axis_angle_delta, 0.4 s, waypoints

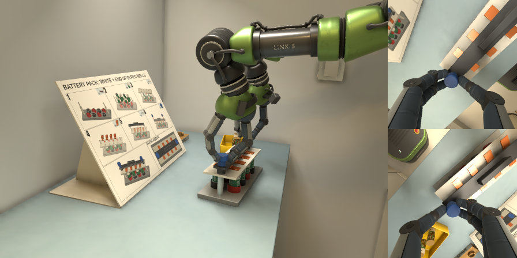R 647 -45 113, 12 13 -98, 63 76 18, 18, tips 0 -19 145, 12 15 146, -12 17 147. L 668 169 113, 16 8 -98, -87 -47 -18, 17, tips 0 18 145, 12 -16 146, -12 -17 146. Base. Camera 518 837 348, 31 -92 -25, -94 -33 4

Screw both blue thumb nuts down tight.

right position: 0.0 0.2 0.1; rotation: 0.01 0.00 -1.00 65.8; gripper: 0.3; thumb: 0.0 0.9 -0.3; index: 0.0 -0.5 -0.2; middle: 0.0 -0.8 -0.3
left position: 0.0 0.3 0.0; rotation: 0.01 0.01 -1.00 65.8; gripper: 0.3; thumb: 0.0 -1.2 -0.4; index: 0.0 0.7 -0.3; middle: 0.0 0.5 -0.1
base: 0.0 0.0 0.0
